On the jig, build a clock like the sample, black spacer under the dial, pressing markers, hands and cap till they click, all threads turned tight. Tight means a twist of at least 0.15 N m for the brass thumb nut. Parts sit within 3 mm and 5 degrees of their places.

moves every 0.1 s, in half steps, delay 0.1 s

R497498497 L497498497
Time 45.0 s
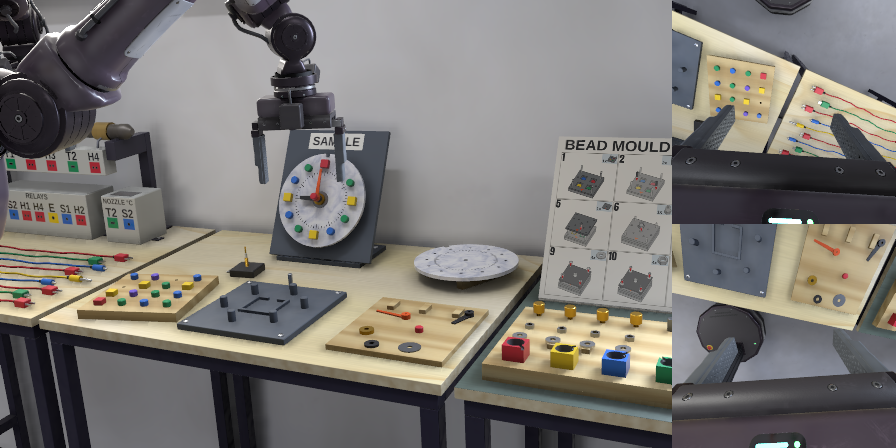C515 R483572574500600500598500482110e469483501 L364562626500600500402500518110e301482585

R497494497 L497494497
R497482497e501484507 L496482498e506486501
R496464498e501466507 L496468498e505470503
R496452498e501456507 L497454497e507460502
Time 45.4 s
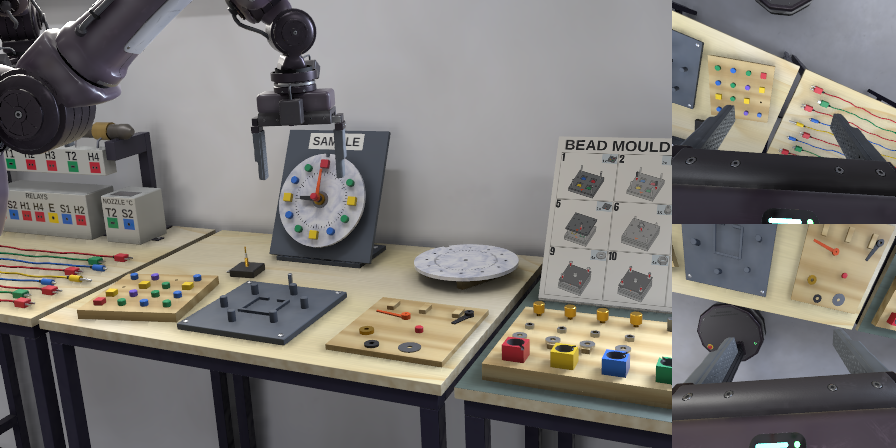C515 R483568574500600500598500482110e469479501 L364558627500600500402500518110e301478585

R497446497e498454507 L497446497e509456498
R497450497e498456507 L497452497e507458499
R497458497e501458507 L497458497e507462502
R499460498e501460507 L496460498e507462502
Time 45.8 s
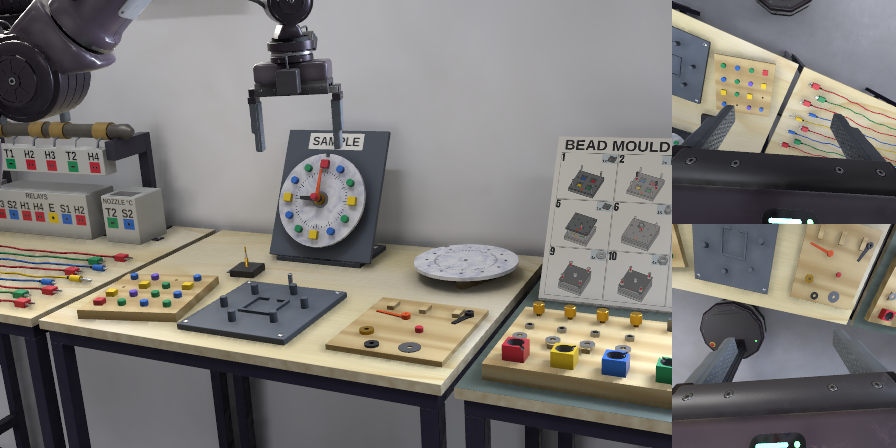C515 R483557574500600500598500482110e468469501 L364547626500600500402500518110e301469584

R499460498e501460507 L497460500e506462501
R496458498e501460507 L497460497e507462502
R495460497e501460507 L497462497e505464503
R496470495e505464509 L496472495e504468505
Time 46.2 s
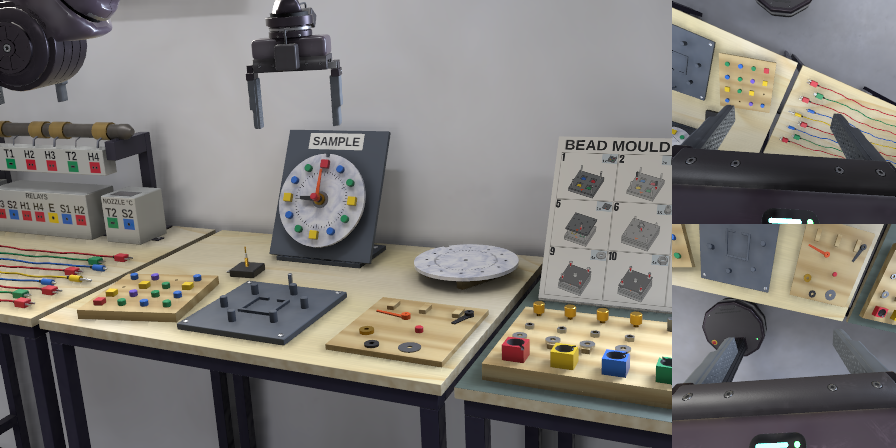C515 R483549574500600500598500482110e468460501 L364538627500600500402500518110e301460584

R497486497e505482509 Le504482505
hold
L497498500
hold
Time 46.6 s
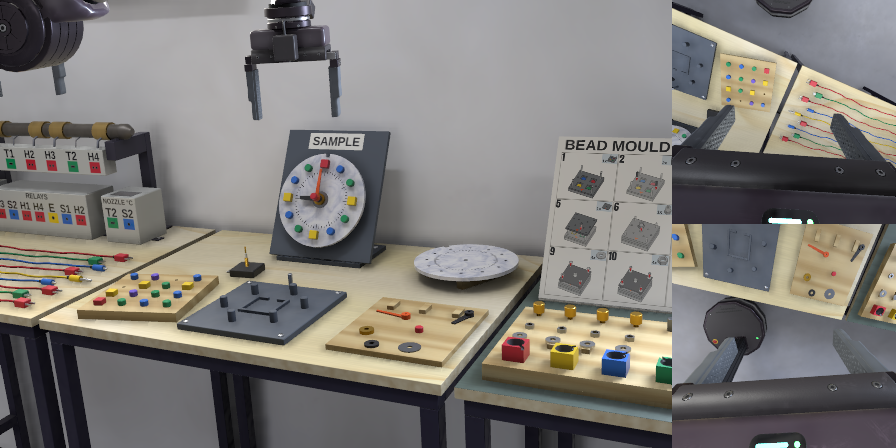C515 R483547574500600500598500482110e469458502 L364537626500600500402500518110e301457585

hold
hold
B504497497
B511491491
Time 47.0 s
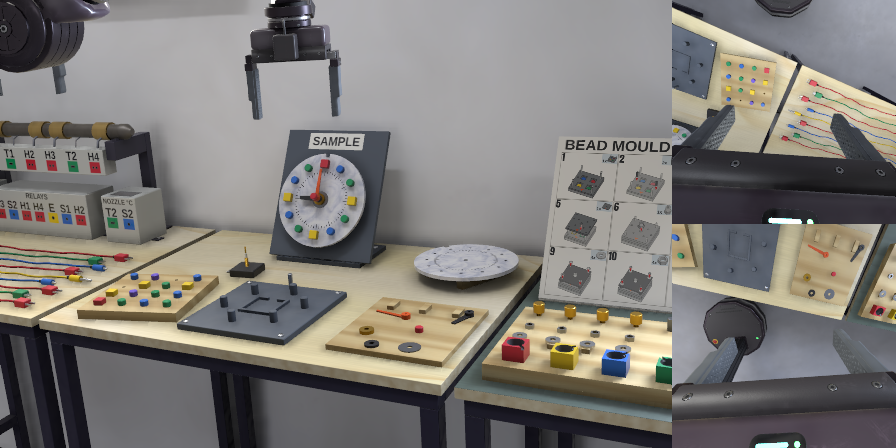C515 R483547574500600500598500482110e469458501 L365537626500600500402500518110e302457585

B520485483
B527478477
B533473471
B538468467
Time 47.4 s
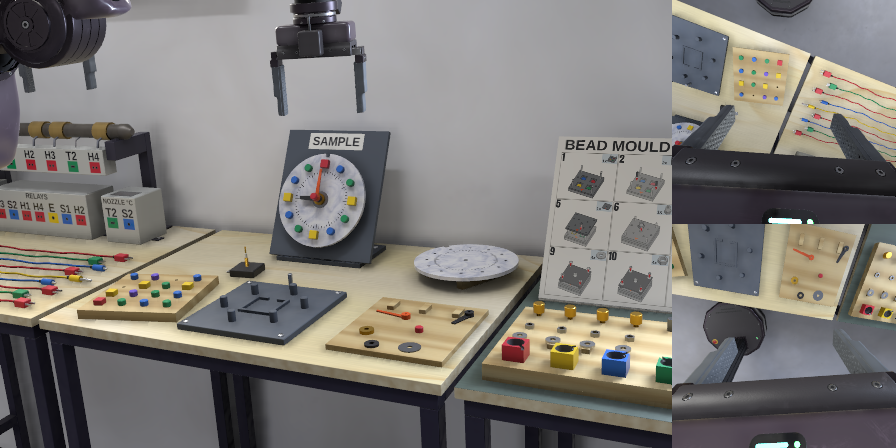C515 R498547575500600500597500476110e480458504 L384537635500600500403500525110e320457598

B542466464
B544464462
B544464462
B542465463
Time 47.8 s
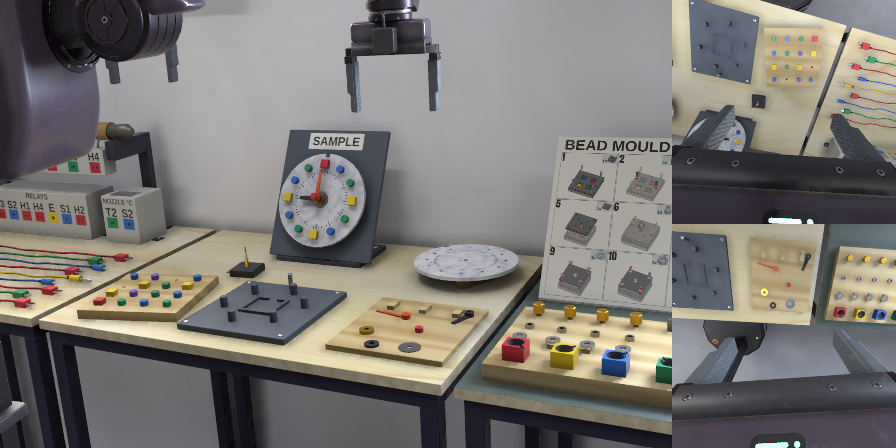C515 R526547573500600500593500464110e499458504 L420537646500600500407500536110e350457617

B539468466
B535471469
B530476474
B523481480
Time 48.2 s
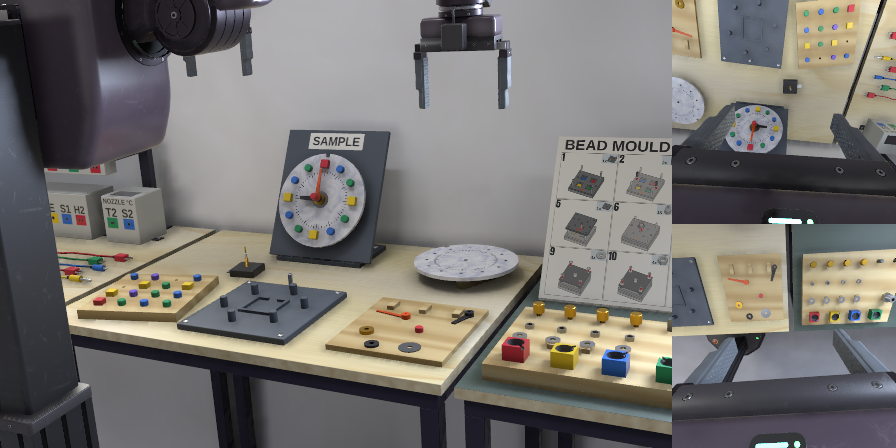C515 R549547569500600500590500456110e515458502 L450537652499600500411500545110e377457629

B516488487
B507494494
hold
hold
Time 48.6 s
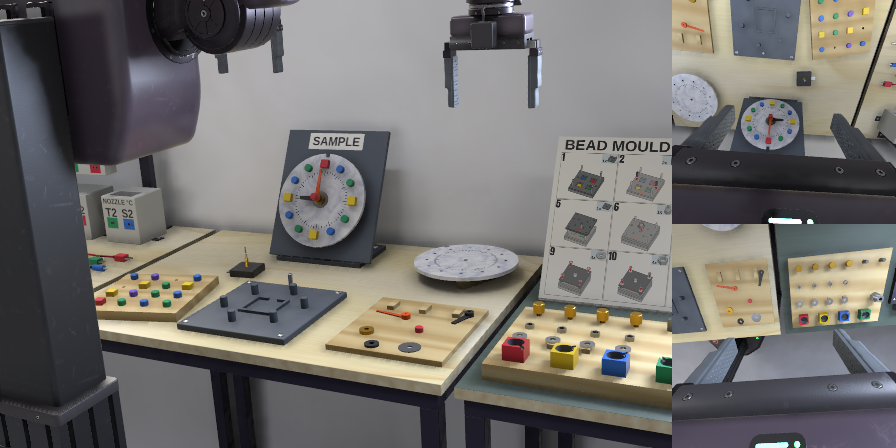C515 R555547567500600500588500453110e519458501 L458537653499600500412500547110e384457632

hold
hold
hold
hold
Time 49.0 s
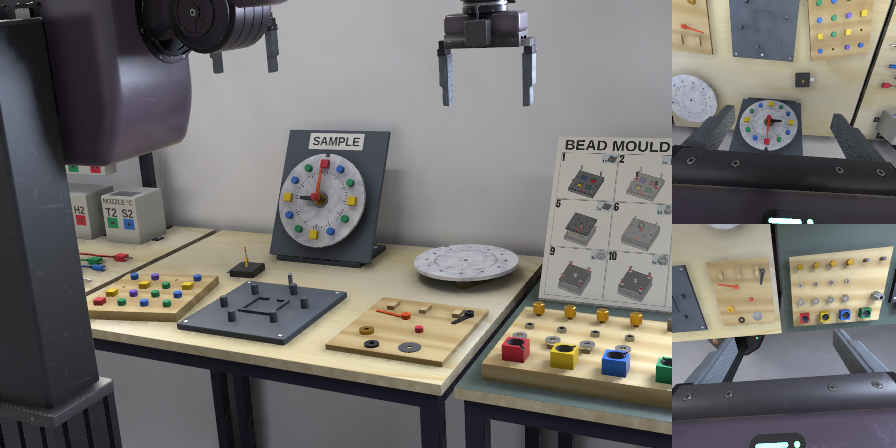C515 R554547567500600500588500453110e519458502 L457537653500600500412500547110e385457632

hold
hold
hold
hold
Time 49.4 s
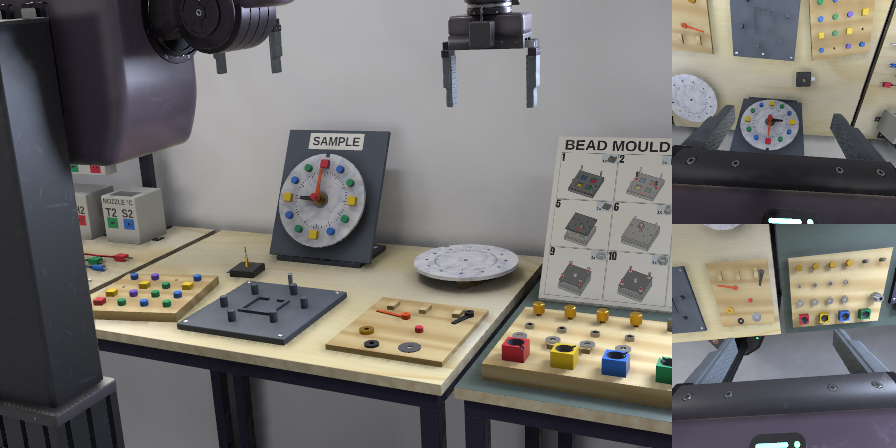C515 R554547567500600500588500453110e519458502 L457537653500600500412500547110e384457632

R499500498
R501504494500498500500
R503508487501494502500
R502514480504490502500
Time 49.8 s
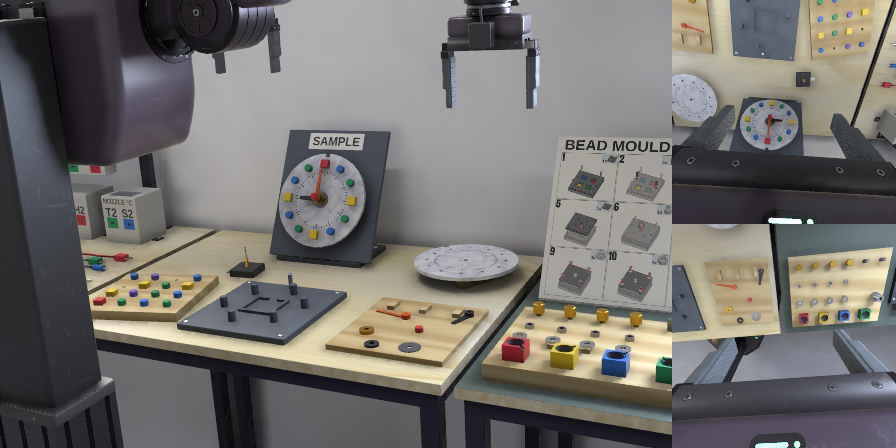C515 R555548566499600500589501455110e519459501 L457537653500600500412500547110e385457632

R500520474504488502500e509522480
R499526470504484502500e512530477 L495498497
R497536468505480503500e513534474
R494546471507476505500e513540471
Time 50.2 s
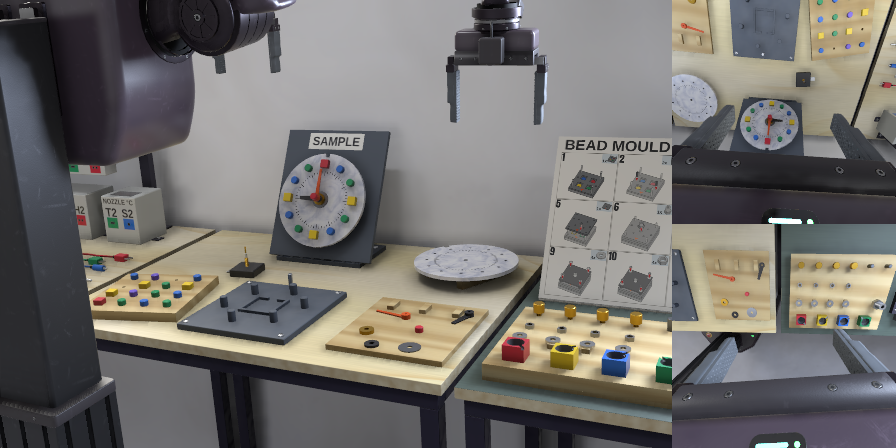C515 R555555560497600504594504467110e520465494 L457537652500600500412500547110e384457632

R487554475507470505500e516548472
R478560479508464506500e516556472
R466566487511458507500e517562476
R456572497511452507500e520568481
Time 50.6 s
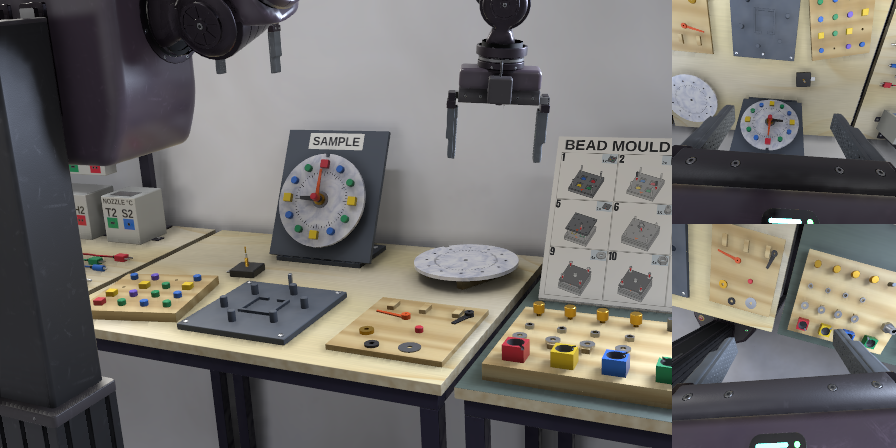C515 R551569556490599509599511494110e523476487 L457537653500600500412500547110e384457632

R445576509512446505500e524576491
R436576519512440505500e524580498
R427572531514434504500e526580510
R421566539515430503500e526576520
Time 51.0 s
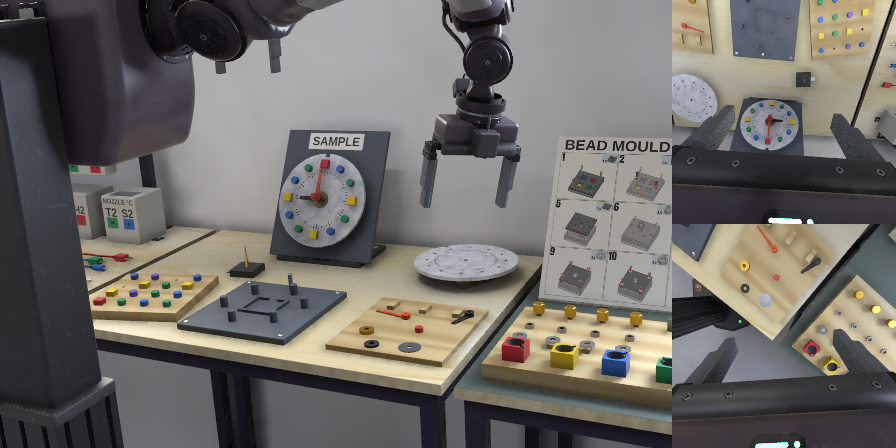C515 R538586560481597512591513540110e528493486 L457537653500600500412500547110e384457632

R413560545517424502500e528572531
R410552548517420499500e526564541
R411542549519418498500e524558548
R415536544519416495500e523546556 Le509500498
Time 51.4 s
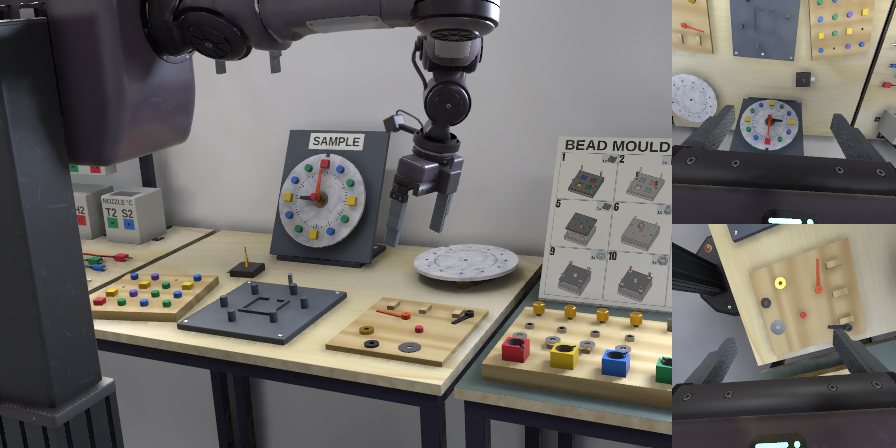C515 R519598571474596510551505586110e533507494 L457537653500600500412500547110e384457632

R421528539518414490500e522532562
R424522539518408488500e522524575
R437518531514414486500e518516573
R450514521513420484500e513506567
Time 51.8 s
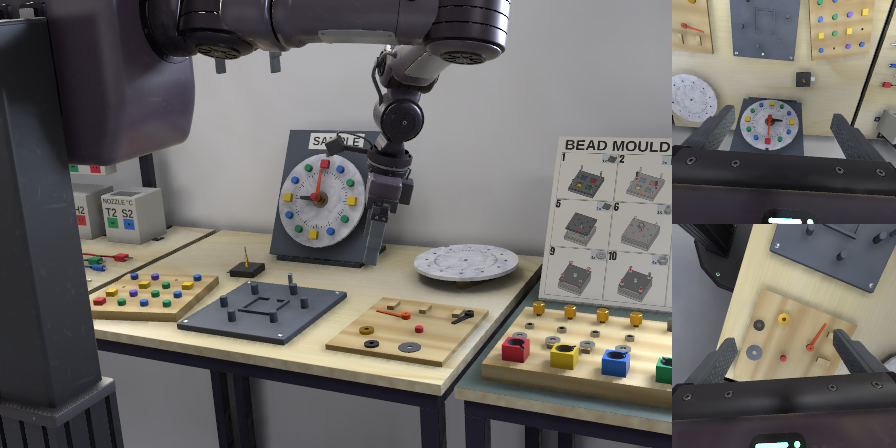C515 R504604579477597505488492599110e537512508 L457537653500600500412500547110e384457632

R461510516510426484500e511498564
R472506510507432484500e508492561
R481504505506436485500e506484555
R490502503505442483500e504484549
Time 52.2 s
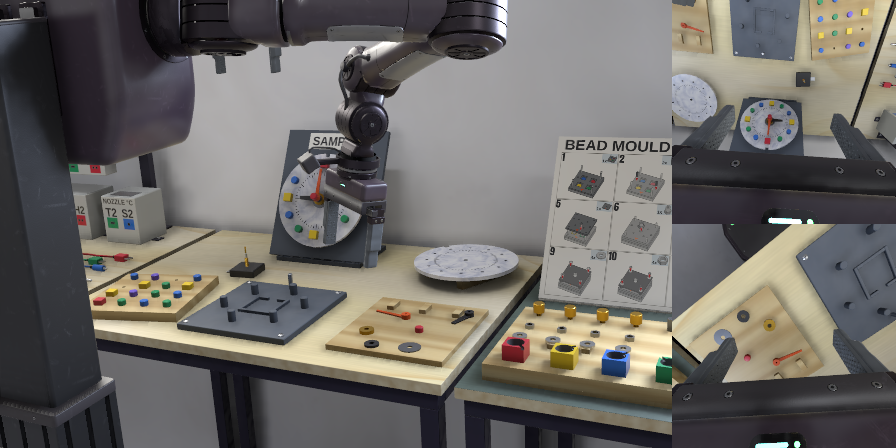C515 R498606582487599501437491577110e539510521 L457537653500600500412500547110e384457632

R497500503503452485500e503480542
R500500500503460487500
R503498500501468489500e500484528
R502498499500476490500
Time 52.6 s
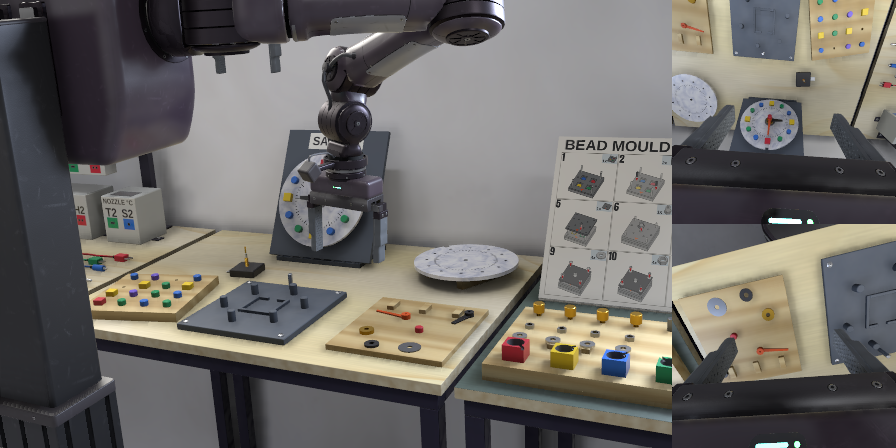C515 R498606583497600500415497553110e539506528 L457537653500600500412500547110e385457632

R500498500501484494500
hold
hold
hold
R499498498499500498500
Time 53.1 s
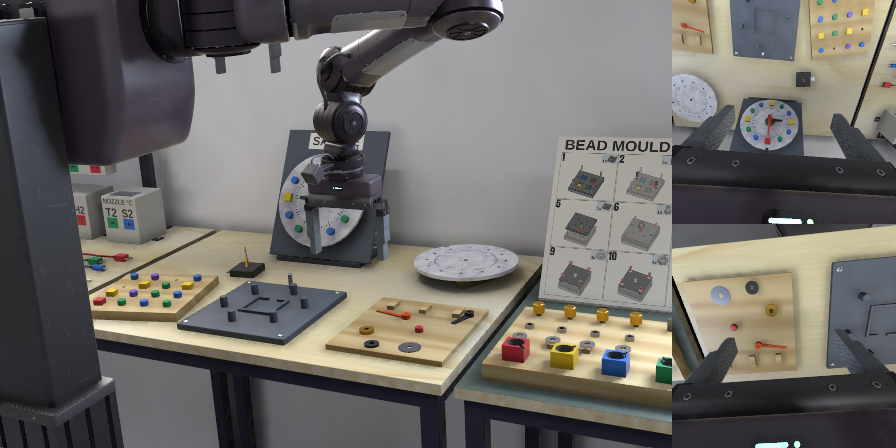C515 R498606583500600500411499546110e539506529 L457537653500600500412500547110e385457632

R506496498499504498470 L494512502500502500466
R519492495500514500500 L491538508500508500500
R535492492500530500500 L486564514500520500500
R551498489500548500500e502492465 L484584518500534500500
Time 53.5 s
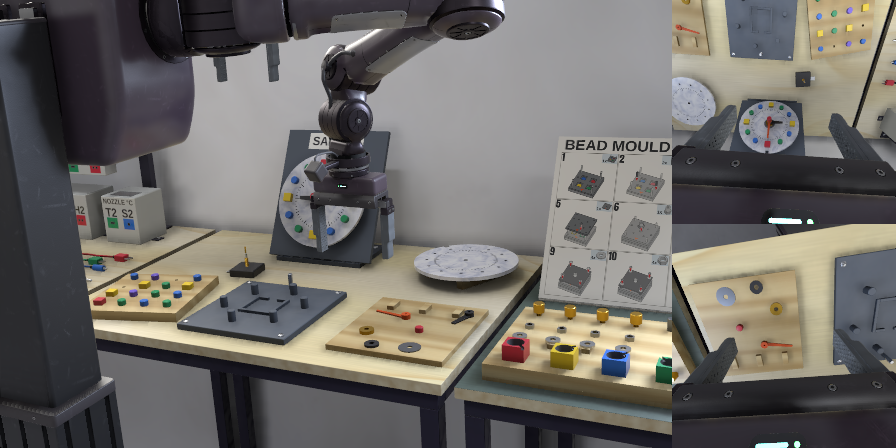C515 R503605582500600500418500557110e540506525 L456545655499600500415500553092e384460635

R560502487500566500500 L482598522500546500500
R565504485502580499500 L481608524499556498500
R569506483499588498500 L478614523500564497500
R569508483499590498500 L477614526502570499500e507562531
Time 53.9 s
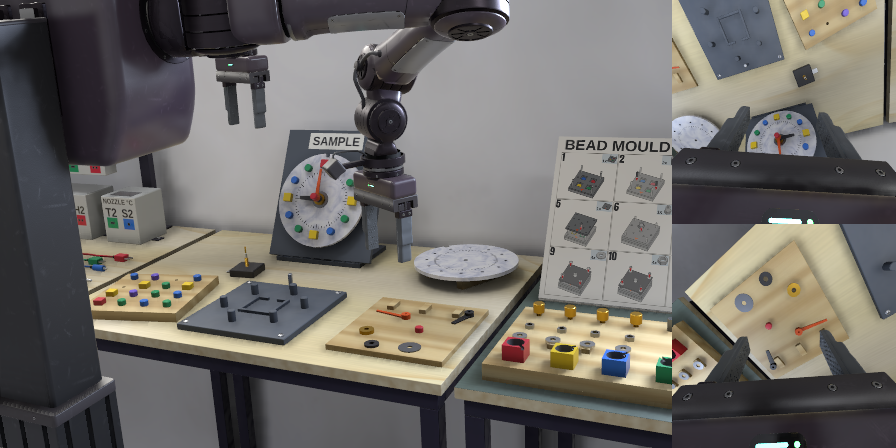C515 R518606578500600500463500593080e539506515 L453569660500600500445500583076e384470641

R564510486499584498500 L477614526502572499500e508582535
R558512489500568500500 L479616525500572500500e504592533
R546512490500548500500 L480616526500570500500e507594525
R532512492500528497500 L480614526502566499500e507594518
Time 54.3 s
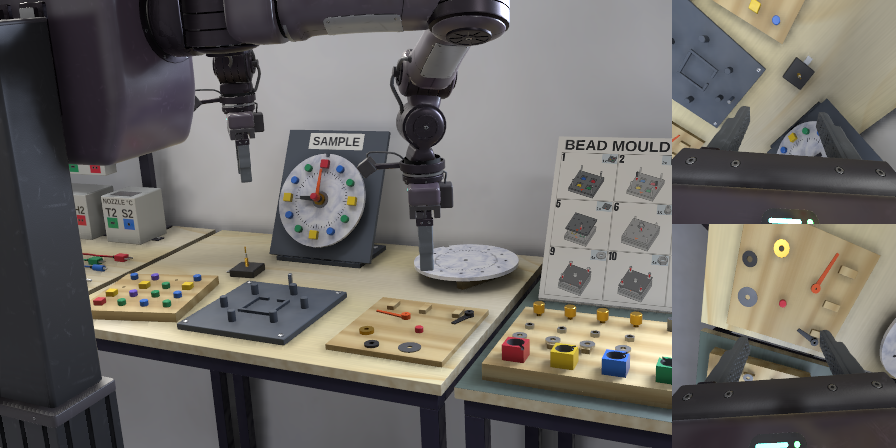C515 R531609576499600499515501599080e538506510 L449595666499600500496500600076e385489648

R518508493500514497500 L479608522500558497500e506586511
R505502496 L482596520500548497500e509576505
L484580515502536499500e516564500
R499498498500500500500 L489560509502520499500e513554497
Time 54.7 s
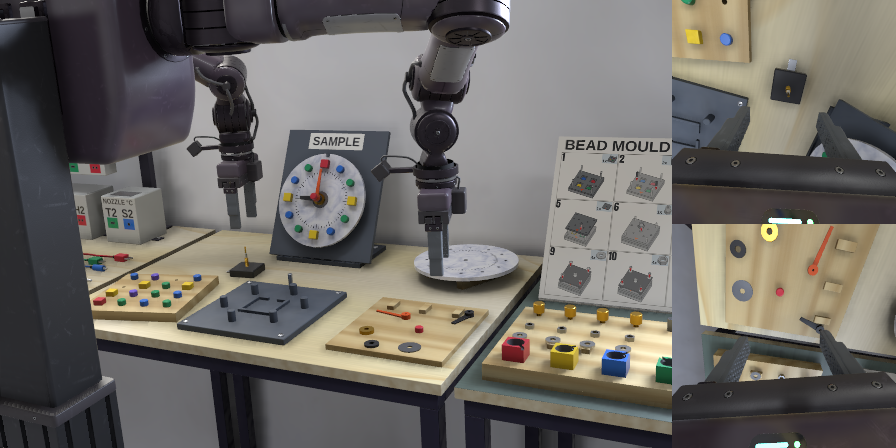C515 R534611575500600500521500598080e538506510 L445617671500600499533501594076e386505649

R499498498 L494538505502508499500e507538496
L494516502e506518498
Le504508499
L497496500500500500500
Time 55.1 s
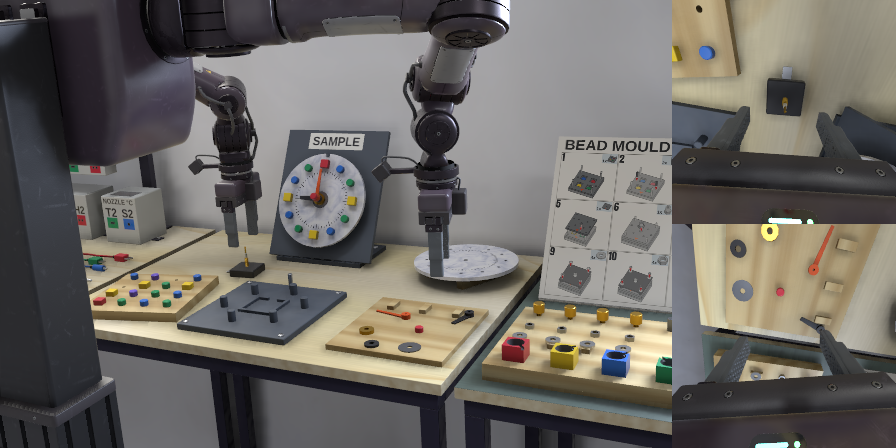C515 R534611575500600500522500598080e538507510 L445622672500600500536500593076e386510649

hold
hold
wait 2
R496496498 L496496498
hold
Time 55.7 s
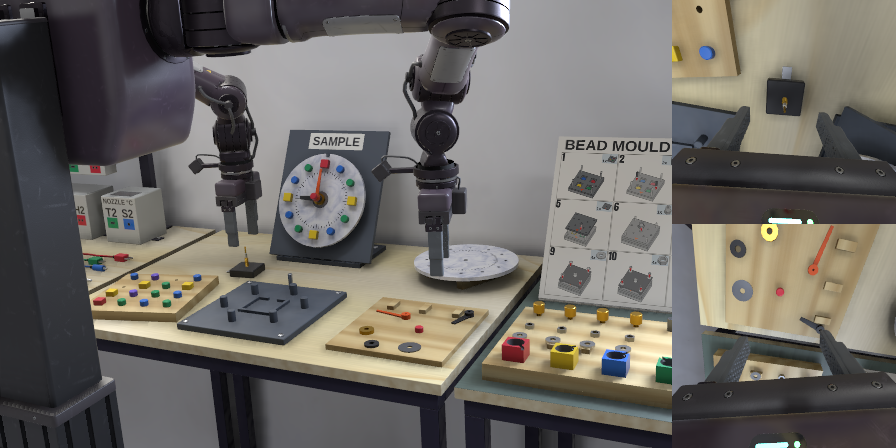C515 R534610575500600500522500598080e538507510 L445622672500600500536500593076e387510649

R496498498
R496498498
hold
L499502498
L499524498
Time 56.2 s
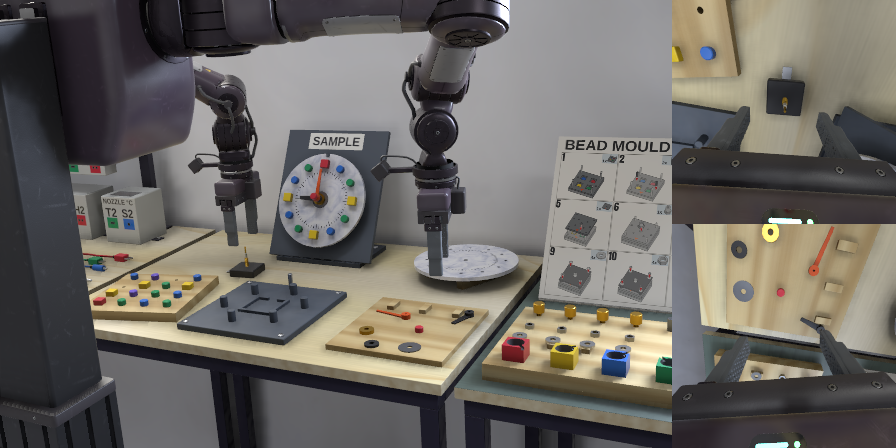C515 R534610575500600500522500598080e538507510 L445622672500600500536500593076e387510649

L499552498
L497562500
L497556500502500499500
L497540500
